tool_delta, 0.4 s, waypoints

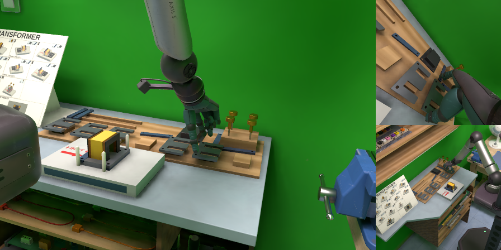R 53 307 727, 23 97 -9, 28 2 96, 96, tips 15 -3 124, 22 111 122, 4 113 124, -10 40 66, -21 39 59. Base. Camera 361, 2 34 94, 100 -6 0

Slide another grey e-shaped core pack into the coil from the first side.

R504500514t500500500i500503498m500500500r500500500l500500500 B500500500
